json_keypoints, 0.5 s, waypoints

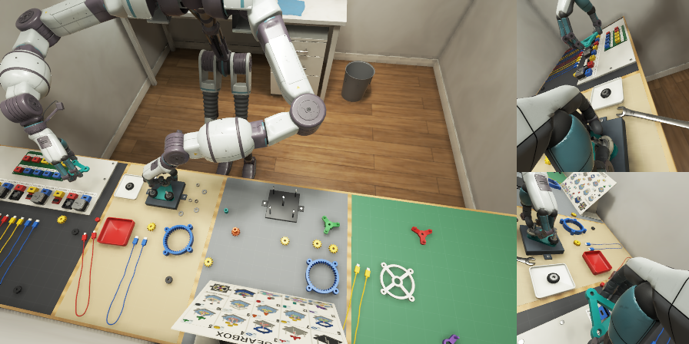R 651 -395 138, 0 0 -100, 79 61 0, 68, tips 21 13 153, 30 101 155, 6 102 155. L 621 -68 51, 0 0 -100, -37 93 0, 11, tips 24 -36 133, 26 -80 135, 8 -54 93. Base. Camera 1069 439 984, -51 -13 -85, -18 98 -4
{"right": {"points": [650.5, -395.2, 258.0, 616.0, -422.0, 137.9, 685.1, -368.4, 138.0], "thumb": [20.9, 13.2, 153.1], "index": [29.8, 100.6, 154.7], "middle": [5.6, 101.5, 154.5]}, "left": {"points": [621.8, -67.4, 171.0, 615.7, -53.5, 50.9, 627.0, -82.1, 51.0], "thumb": [24.2, -36.3, 133.1], "index": [26.3, -80.5, 135.3], "middle": [8.2, -54.4, 92.9]}, "base": [0.0, 0.0, 0.000]}

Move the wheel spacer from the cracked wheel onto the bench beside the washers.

{"right": {"points": [650.4, -395.2, 258.0, 621.7, -417.6, 138.0, 679.3, -372.9, 138.0], "thumb": [21.5, 33.2, 151.2], "index": [29.2, 87.2, 153.3], "middle": [5.8, 94.2, 153.4]}, "left": {"points": [623.1, -67.0, 172.0, 618.4, -56.5, 52.0, 627.1, -78.4, 52.0], "thumb": [24.2, -41.3, 133.1], "index": [26.3, -75.5, 135.3], "middle": [7.9, -54.5, 92.5]}, "base": [0.0, 0.2, 0.000]}
